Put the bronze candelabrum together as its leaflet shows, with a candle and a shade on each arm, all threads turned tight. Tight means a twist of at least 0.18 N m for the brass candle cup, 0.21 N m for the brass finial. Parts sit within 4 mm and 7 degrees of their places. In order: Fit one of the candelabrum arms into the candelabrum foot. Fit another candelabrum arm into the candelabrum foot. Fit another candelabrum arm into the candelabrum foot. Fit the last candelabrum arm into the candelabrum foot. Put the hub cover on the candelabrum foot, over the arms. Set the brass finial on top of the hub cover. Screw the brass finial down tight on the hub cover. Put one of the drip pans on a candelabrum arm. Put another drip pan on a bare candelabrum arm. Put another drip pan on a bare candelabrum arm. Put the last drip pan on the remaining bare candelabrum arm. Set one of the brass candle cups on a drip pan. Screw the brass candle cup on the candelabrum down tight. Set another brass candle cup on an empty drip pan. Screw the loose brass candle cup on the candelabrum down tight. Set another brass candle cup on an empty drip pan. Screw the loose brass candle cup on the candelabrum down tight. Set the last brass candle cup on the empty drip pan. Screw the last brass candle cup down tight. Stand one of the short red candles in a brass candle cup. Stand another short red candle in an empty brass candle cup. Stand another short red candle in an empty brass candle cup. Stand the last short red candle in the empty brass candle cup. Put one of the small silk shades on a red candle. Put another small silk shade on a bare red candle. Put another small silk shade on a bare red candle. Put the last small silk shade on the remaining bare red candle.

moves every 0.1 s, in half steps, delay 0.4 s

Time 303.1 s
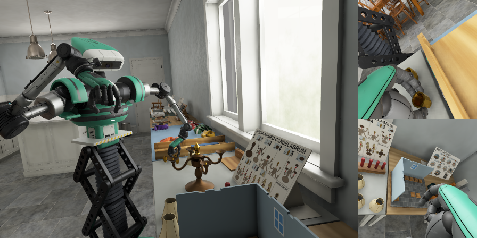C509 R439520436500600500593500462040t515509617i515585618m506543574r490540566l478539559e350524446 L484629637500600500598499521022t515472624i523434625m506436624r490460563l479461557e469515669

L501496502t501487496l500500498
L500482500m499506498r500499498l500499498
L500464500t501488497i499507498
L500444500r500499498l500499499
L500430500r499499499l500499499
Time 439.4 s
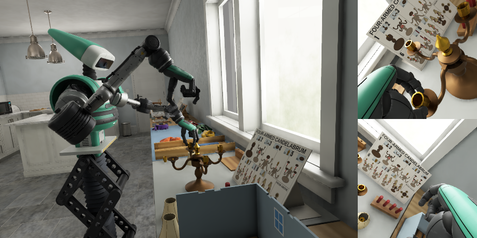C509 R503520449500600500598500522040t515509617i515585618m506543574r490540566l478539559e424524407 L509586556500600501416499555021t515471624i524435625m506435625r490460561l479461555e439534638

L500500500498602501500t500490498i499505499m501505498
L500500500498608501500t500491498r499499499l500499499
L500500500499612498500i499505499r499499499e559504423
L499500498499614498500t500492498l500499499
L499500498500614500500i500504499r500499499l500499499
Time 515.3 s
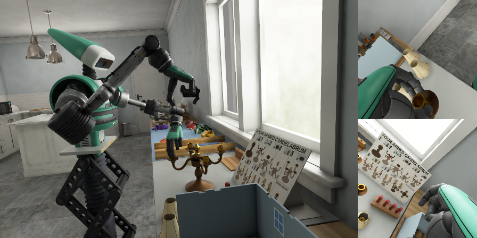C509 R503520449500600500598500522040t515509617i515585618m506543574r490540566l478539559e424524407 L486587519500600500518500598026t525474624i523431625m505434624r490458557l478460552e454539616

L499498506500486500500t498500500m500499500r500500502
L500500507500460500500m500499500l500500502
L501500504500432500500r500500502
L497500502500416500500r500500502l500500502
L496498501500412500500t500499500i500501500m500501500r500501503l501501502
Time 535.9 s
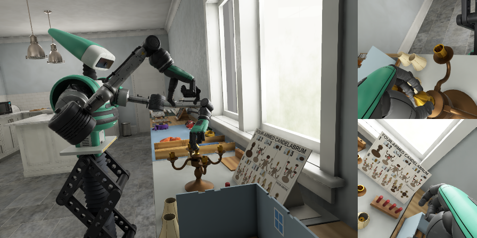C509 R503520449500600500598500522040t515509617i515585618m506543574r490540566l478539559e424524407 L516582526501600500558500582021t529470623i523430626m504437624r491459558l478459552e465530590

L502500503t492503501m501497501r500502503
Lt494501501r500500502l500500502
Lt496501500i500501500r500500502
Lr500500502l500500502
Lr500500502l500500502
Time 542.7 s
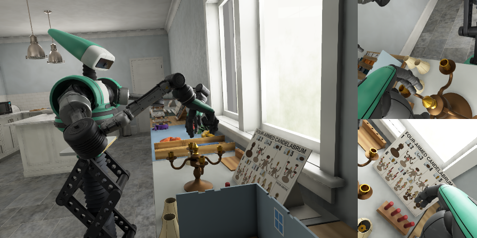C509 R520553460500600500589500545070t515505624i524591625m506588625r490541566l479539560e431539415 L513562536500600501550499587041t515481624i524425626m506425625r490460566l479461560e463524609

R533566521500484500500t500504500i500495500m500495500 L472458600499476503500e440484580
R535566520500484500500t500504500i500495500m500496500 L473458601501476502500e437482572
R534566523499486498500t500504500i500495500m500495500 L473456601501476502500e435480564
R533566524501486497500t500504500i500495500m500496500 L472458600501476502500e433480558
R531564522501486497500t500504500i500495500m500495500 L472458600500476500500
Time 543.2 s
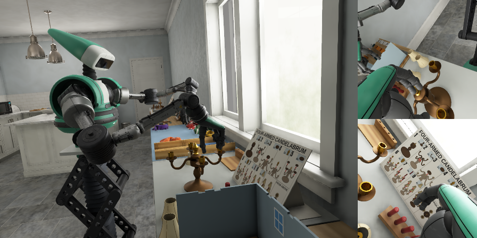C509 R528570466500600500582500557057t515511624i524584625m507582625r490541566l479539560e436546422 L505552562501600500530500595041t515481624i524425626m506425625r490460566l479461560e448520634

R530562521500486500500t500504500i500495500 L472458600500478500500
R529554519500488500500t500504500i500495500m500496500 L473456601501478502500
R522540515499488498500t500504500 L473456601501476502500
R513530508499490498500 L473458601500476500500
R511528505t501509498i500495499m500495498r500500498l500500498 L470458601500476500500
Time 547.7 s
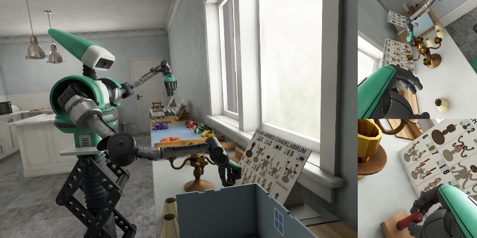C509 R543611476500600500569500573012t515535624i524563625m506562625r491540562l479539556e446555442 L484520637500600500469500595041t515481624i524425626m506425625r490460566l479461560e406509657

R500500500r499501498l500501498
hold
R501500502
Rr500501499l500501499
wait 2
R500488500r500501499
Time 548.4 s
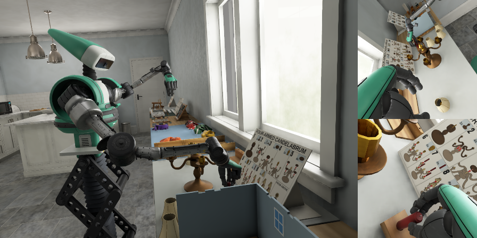C509 R543611476500600500569500573012t515535624i524563625m506562625r490541557l479540552e447555442 L483520637500600500469500595041t515481624i524425626m506425625r490460566l479461560e406509657

R500476500
R500470500
R499470498
R499470498
R500470500
R499472503
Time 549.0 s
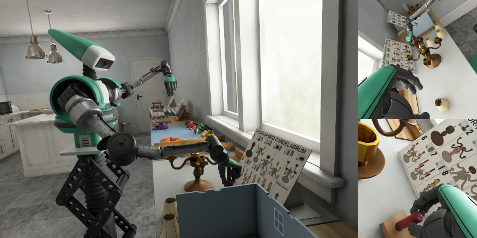C509 R543608476500600500569500573012t515535624i524563625m506562625r490542556l478541551e447555441 L484520637500600500469500595041t515481624i524425626m506425625r490460566l479461560e406509657

R499472503
R498472504
R497470507
R495468511
R494462516
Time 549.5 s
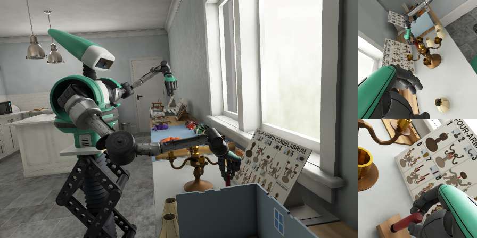C509 R543601476500600500569500573012t515535624i524563625m506562625r490542556l478541551e447553439 L484520637500600500469500595041t515481624i524425626m506425625r490460566l479461560e406509657

R490446528503500501500
R485430539
R480412546502500499500
R479402552502500499500e513476494
R479400555
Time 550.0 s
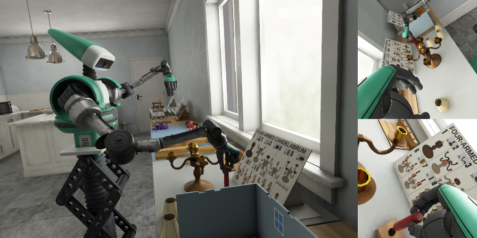C509 R542593479500600500569500573012t515535624i524563625m506562625r490542556l478541551e447552437 L484520637500600500469500595041t515481624i524425626m506425625r490460566l479461560e406509657

R478402558
R473410565503500501500
R472418574
R466434587
R463446596502500499500
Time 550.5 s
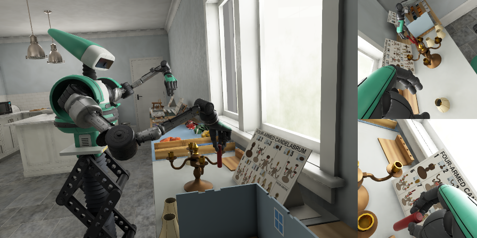C509 R536569492501600501569498573012t515535624i524563625m506562625r490542556l478541551e450546437 L483520637500600500469500595041t515481624i524425626m506425625r490460566l479461560e406509657

R459462601
R458476604502498499500
R458488607503498501500
R458496607503500501500
R458506607
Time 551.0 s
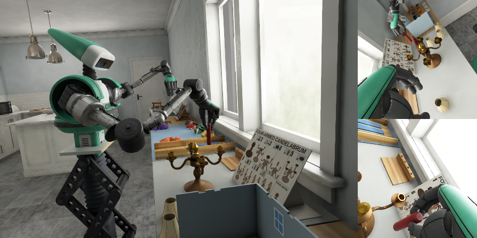C509 R528551513502600503569497573012t515535624i524563625m506562625r490542556l478541551e457543445 L484520637500600500469500595041t515481624i524425626m506425625r490460566l479461560e406509657

R458516604503500498500
R461522593
R467524577
R477526556
R485530536
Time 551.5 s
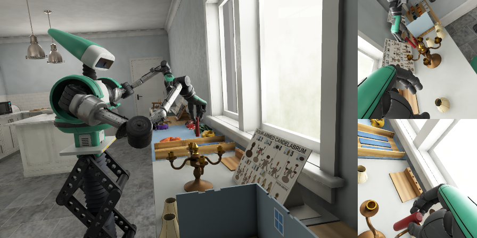C509 R516550541501600504569496573012t515535624i524563625m506562625r490542556l478541551e461545460 L484520637500600500469500595041t515481624i524425626m506425625r490460566l479461560e406509657

R492532517
R498530504
R499518498
hold
hold
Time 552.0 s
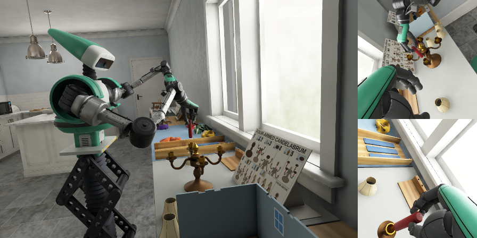C509 R510557557502600505568495573012t515535624i524563625m506562625r490542556l478541551e460548467 L484520637500600500469500595041t515481624i524425626m506425625r490460566l479461560e406509657

hold
R502504499498500501500
R503508498
R502506496498500501500
R501502497
hold
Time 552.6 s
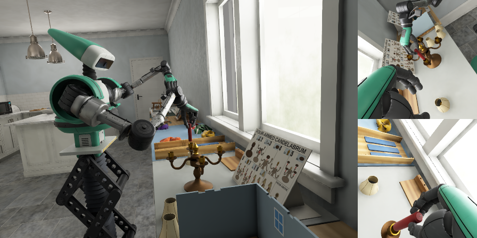C509 R509560557502600505568495573012t515535624i524563625m506562625r490542556l478541551e460550467 L484520637500600500469500595041t515481624i524425626m506425625r490460566l479461560e406509657

hold
R498502501
R497504499
R497508499
R499508498
R500512500
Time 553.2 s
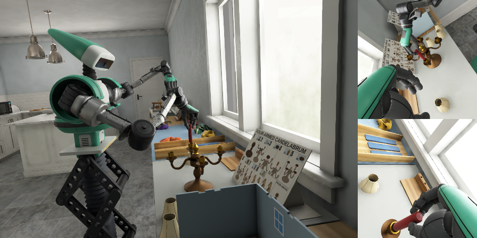C509 R510562557501600504568496573012t515535624i524563625m506562625r490542556l478541551e460550467 L484520637500600500469500595041t515481624i524425626m506425625r490460566l479461560e406509657

R500514500
R500518500
R500518500
R498518501
R497512499
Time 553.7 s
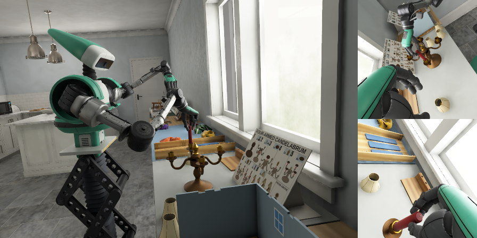C509 R510565557501600504568496573012t515535624i524563625m506562625r490542556l478541551e459551466 L484520637500600500469500595041t515481624i524425626m506425625r490460566l479461560e406509657

R499506498
hold
R500500500
hold
Rt500508497i499495498m500496498r500501500
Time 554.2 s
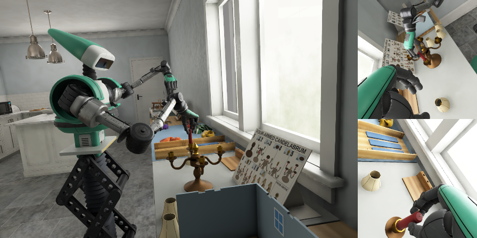C509 R509568557501600504568496573012t515535624i524563625m506562625r490542556l478541551e458553466 L484520637500600500469500595041t515481624i524425626m506425625r490460566l479461560e406509657

Rt500503499i500498499m500499499
Rt500499500i500501500m500501500r500499500
Rt500499500i500502500m500502500r500499500
Rt500499500i500502500m500502500
Rt500498500i500502500m500502500
Rt500493500i500505500m500505500r500500501l500499501
Rt500491500i500506500m500506500r500498503l500499504
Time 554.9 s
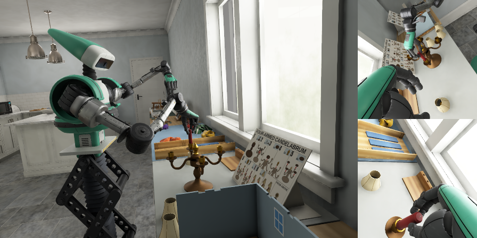C509 R509569557501600504568496573015t515533624i524564625m506563625r490542556l478541551e458553466 L484520637500600500469500595041t515481624i524425626m506425625r490460566l479461560e406509657

Rm500505501r500499506l500499503
Rm500503501r500499504l501499506
R500496500t500498501r500500503
R500482500r500500502
R500466500r500500502l500500502
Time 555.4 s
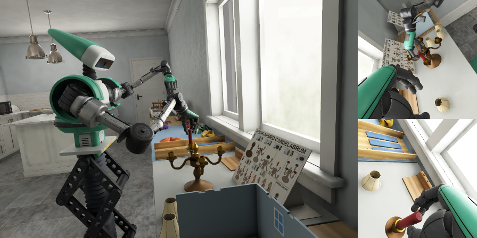C509 R509568557501600504568496573029t515525624i524570625m506569625r490540559l478540554e458553466 L484520637500600500469500595041t515481624i524425626m506425625r490460566l479461560e406509657

R500456500r500500502
R501454497r500500502
R503456491i500500501r500500502
R507466478e511480488
R514488460
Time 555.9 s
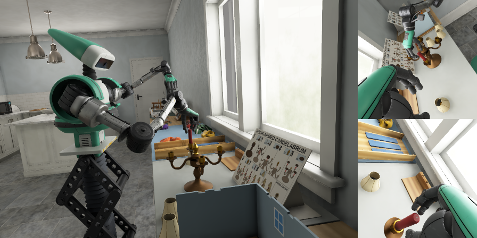C509 R510564557502600504568496573034t515522625i524571625m506571625r490540564l479539559e459550467 L484520637500600500469500595041t515481624i524425626m506425625r490460566l479461560e406509657

R524510441
R530528423498500501500
R535536408
R537540399498500501500
R537542397
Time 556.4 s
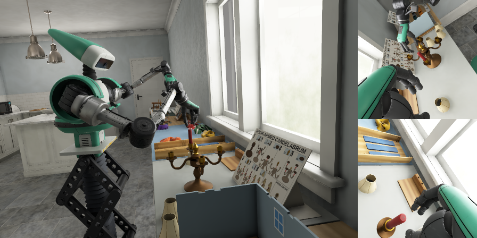C509 R512557551502600504568496573034t515522625i524571626m506571625r490540566l479539560e460548462 L483520638500600500469500595041t515481624i524425626m506425625r490460566l479461560e406509657

R539542395498500501500
R540540397
R538540398
R538542398498500501500
R538542398
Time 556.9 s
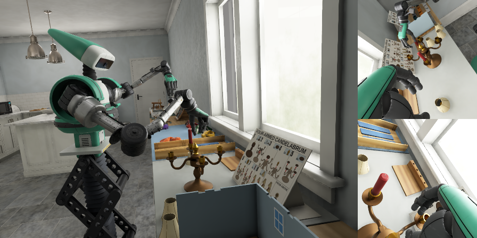C509 R521566526501600503569497573034t515522625i524571626m506571625r490540566l479539560e453550446 L484520637500600500469500595041t515481624i524425626m506425625r490460566l479461560e406509657

R538544398
R538548401497500499500
R538550401
R536554405
R535554408
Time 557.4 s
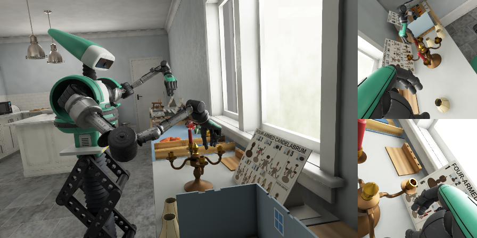C509 R532577500500600502568498573034t515522625i524571626m506571625r490540566l479539560e447550437 L484520637500600500469500595041t515481624i524425626m506425625r490460566l479461560e406509657

R532552417
R528546429497500499500
R519540449
R511536466
R506532484
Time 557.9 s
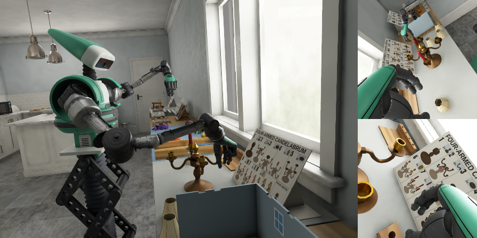C509 R542591475500600501568499573034t515522625i524571626m506571625r490540566l479539560e447549435 L484520637500600500469500595041t515481624i524425626m506425625r490460566l479461560e406509657

R503528493
R499518498
hold
R500500500
hold
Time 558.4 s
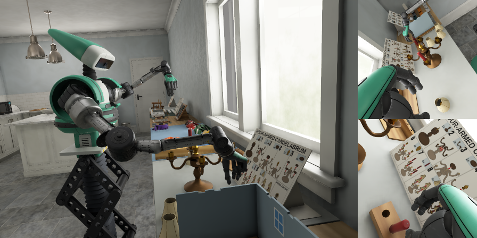C509 R546601465500600500568500573034t515522625i524571626m506571625r490540566l479539560e448550438 L484520637500600500469500595041t515481624i524425626m506425625r490460566l479461560e406509657

hold
R499514503
R499528503
R498534501
R499530498
R499524498
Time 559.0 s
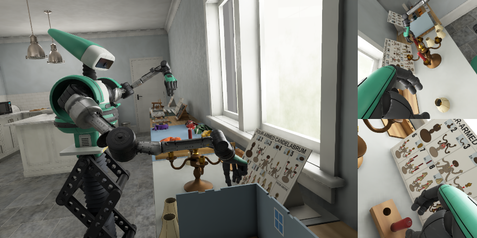C509 R546604465501600500568500573034t515522625i524571626m506571625r490540566l479539560e448550438 L484520637500600500469500595041t515481624i524425626m506425625r490460566l479461560e406509657

R500518500
R500510500
hold
hold
Rt500505500i500496500m500497500
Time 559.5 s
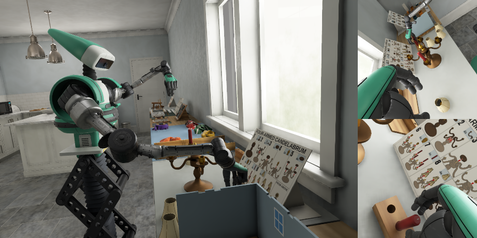C509 R546611465500600500568500573034t515522625i524571626m506571625r490540566l479539560e449552441 L484520637500600500469500595041t515481624i524425626m506425625r490460566l479461560e406509657

Rt500510500i500490500m500491500
Rt500507500i500492500m500493500
Rt500507498i499496499m500497499r500500499l500500499
Rt500503500i500496500m500498500r499500500l500499500
Rt500501500i500498500m500499500
Rt501505499i499495499m500497499r500500499l500500499
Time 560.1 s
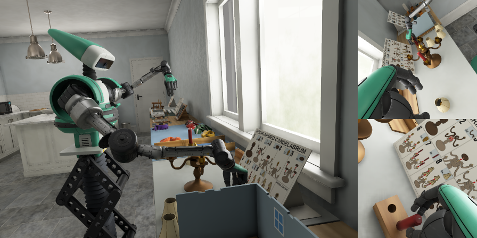C509 R546611465500600500568500573021t515529625i524565626m506565626r490540566l479539560e449552441 L484520637500600500469500595041t515481624i524425626m506425625r490460566l479461560e406509657

Rt501508497m500497498r500500497l501500497
Rt501506498m500498499
Rt501506498r500500497l501501497
Rt501507498i499495498m500498499r500500497
Rt501508498m500497499l501501498
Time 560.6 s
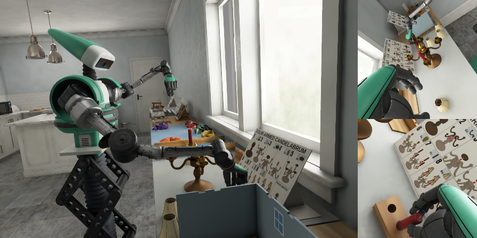C509 R546611465500600500568500573014t515532624i524561626m506562625r490540565l478539559e449552441 L484520637500600500469500595041t515481624i524425626m506425625r490460566l479461560e406509657

Rt501509498i499494498r500500497l500500498
R500498500l500500498
R500488500r500501497l500500498
R500478500
R500472500l500501498
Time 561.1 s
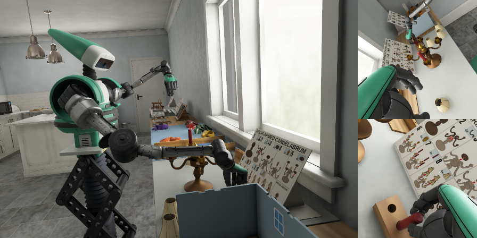C509 R546611465500600500568500573013t515533624i523561625m506561624r490540561l479540555e449552441 L484520637500600500469500595041t515481624i524425626m506425625r490460566l479461560e406509657

R498472501
R500472500r500501499l500501499
R500472500
R500472500
R498472501501500502500t500508497r499502499l500501500
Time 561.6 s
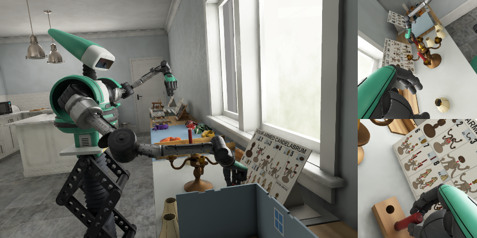C509 R546607465501600500568500573013t515533624i523561625m506561624r490541557l478541552e448551439 L484520637500600500469500595041t515481624i524425626m506425625r490460566l479461560e406509657

R498472504
R498472504e498488487
R494466506
R491458508
R485440517502500499500
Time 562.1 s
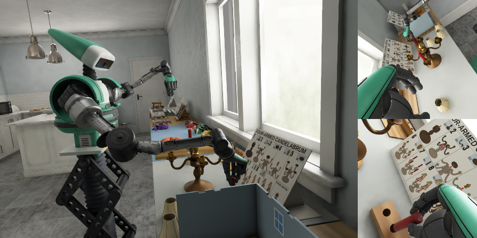C509 R546600465500600500568500573013t515533624i523561625m506561624r490542556l478542551e448550437 L484520637500600500469500595041t515481624i524425626m506425625r490460566l479461560e406509657

R479424523
R473412532
R468406538502500499500t501510497i499493498m500497499
R460410545t502511497m500496499
R452418555t502512497i499492498m500495499
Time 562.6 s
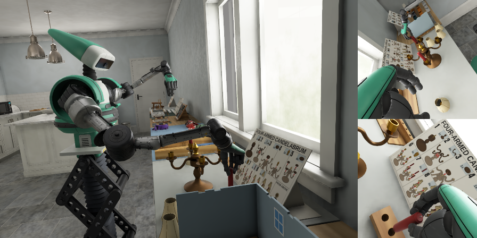C509 R543588468501600501568499573013t515533624i523561625m506561624r489543556l478542551e446547432 L484520637500600500469500595041t515481624i524425626m506425625r490460566l479461560e406509657

R446430564503500501500
R442440569t501512496
R445452565i499492497
R449462557502500499500
R462482544
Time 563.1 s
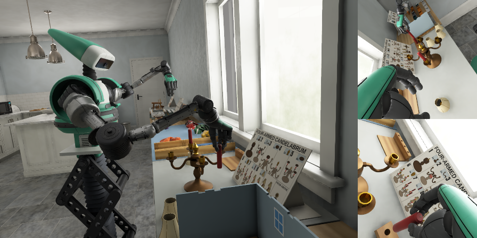C509 R533566480502600501569498573013t515533624i524561626m506561625r489543556l478542551e444544428 L484520637500600500469500595041t515481624i524425626m506425625r490460566l479461560e406509657

R473502532
R485516517t501510497i498494498m499496498
R494522506t501508498m500497499
R500516500
Ri499494498m500498499
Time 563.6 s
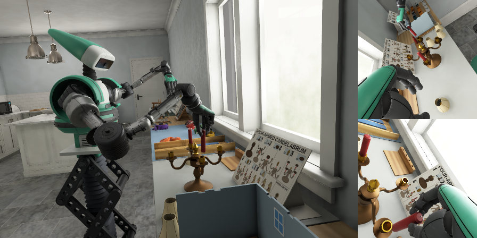C509 R520557494503600502569496573012t515533624i524561625m506561625r489543556l478542551e443544427 L483520637500600500469500595041t515481624i524425626m506425625r490460566l479461560e406509657

hold
hold
R500502500
R498506501
R498508501497500499500
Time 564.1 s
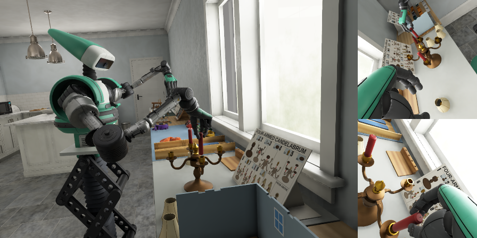C509 R519560496502600503569497573013t515533624i524561625m506561625r489543556l478542551e442546427 L484520637500600500469500595041t515481624i524425626m506425625r490460566l479461560e406509657

hold
R500502500
hold
hold
hold
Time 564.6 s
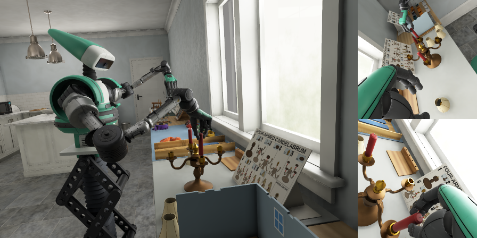C509 R519562496502600502569497573013t515533624i524561625m506561625r489543556l478542551e442546427 L484520637500600500469500595041t515481624i524425626m506425625r490460566l479461560e406509657

R499502498
R497506499
R497508499
R499510498
R500512500
R500514500
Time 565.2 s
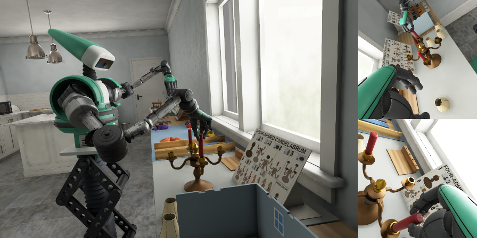C509 R519563496503600501569497573013t515533624i524561625m506561625r489543556l478542551e442546427 L484520637500600500469500595041t515481624i524425626m506425625r490460566l479461560e406509657

R500518500
R499518498
R500516500
R500512500
hold
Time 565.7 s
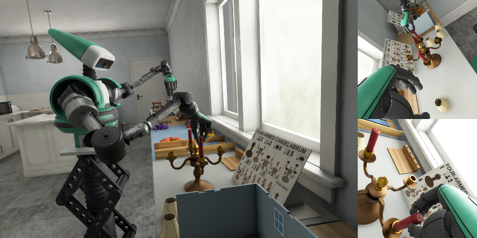C509 R519566496503600501569497573013t515533624i524561625m506561625r489543556l478542551e441547427 L484520637500600500469500595041t515481624i524425626m506425625r490460566l479461560e406509657

R500502500
hold
hold
Rt501504499i500497499m500499499
Rt500501500i500500501m500500501
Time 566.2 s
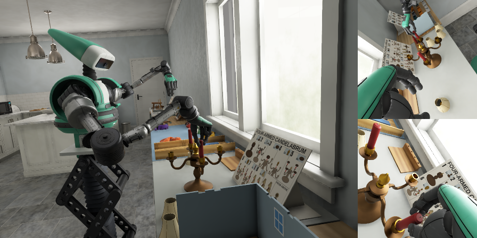C509 R519569496503600502569497573013t515533624i524561625m506561625r489543556l478542551e440548427 L484520637500600500469500595041t515481624i524425626m506425625r490460566l479461560e406509657

Rt500499500i500501500m500501500
Rt500498500i500501500m500502500
Rt500498500i500502500m500503500
Rt500497500i500503500m500503500
Rt500493500i500508500m500508500r500498504l501498502
Rt500493500r500499503l500499503
Rr500498507l501498505
Rl500499503
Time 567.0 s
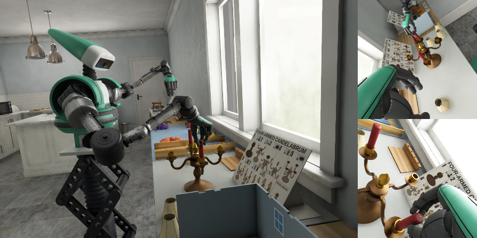C509 R519569496503600501569497573019t515530624i524564626m506564625r489543556l478542551e440548427 L484520637500600500469500595041t515481624i524425626m506425625r490460566l479461560e406509657

Rr500500504
Rr500500502l500500502
R499490498r500500502
R499474498
R500460500r500500501l501500501
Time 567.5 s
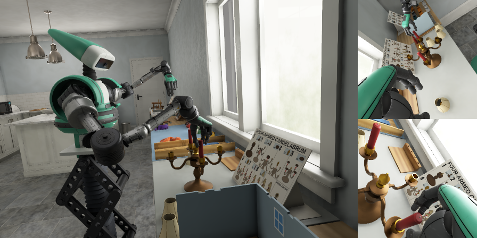C509 R519569496503600501569497573033t514523624i524571626m506571625r490540563l478540556e440548427 L484520637500600500469500595041t515481624i524425626m506425625r490460566l479461560e406509657

R499454503l501500501
R502454496
R507462488l500500501
R513478477500506500500
R520502468500518500500l500499501
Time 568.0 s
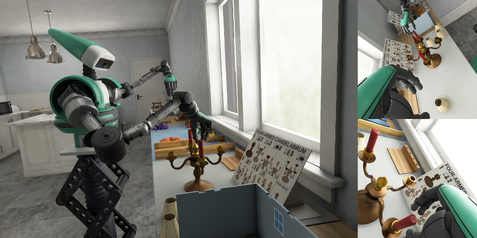C509 R519562496503600501569497573033t514523624i524571626m506571625r490541566l478540558e442546427 L484520637500600500469500595041t515481624i524425626m506425625r490460566l479461560e406509657

R527522454500528500500
R536538438500534500500
R543548427498538501500
R546552424498540501500
R547552422498540501500 L500500500
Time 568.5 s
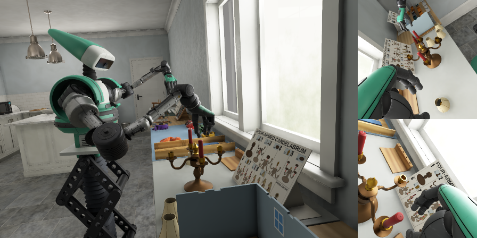C509 R523559489503600501576497565033t514523624i524571626m506571625r490540566l478539560e442544426 L484520637500600500469500595041t515481624i524425626m506425625r490460566l479461560e406509657

R547552422500540500500
R547552422500540500500
R546552424500540500500e503502505
R542546429498540501500
R537540440497538499500
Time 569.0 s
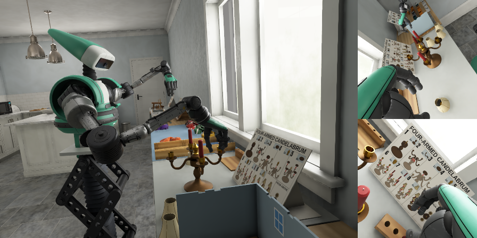C509 R535572469501600500594499535033t515523624i524571626m506571625r490540566l478539560e439546424 L484520637500600500469500595041t515481624i524425626m506425625r490460566l479461560e406509657

R532536450499536498500
R528532455499536498500
R526534459500532500500
R526538456500522500500
R522540464500512500500
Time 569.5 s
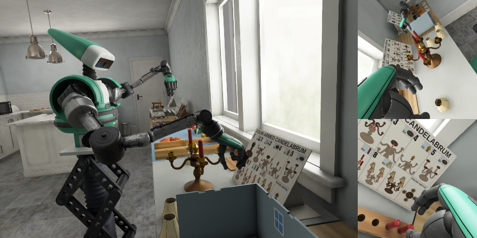C509 R545584452501600500600499501033t515523624i524571626m506571625r490540566l478539560e440547427 L484520637500600500469500595041t515481624i524425626m506425625r490460566l479461560e406509657

R513534477499508498500
R506534491499508498500
R501540497498510501500
R498540501498508501500
R499536503
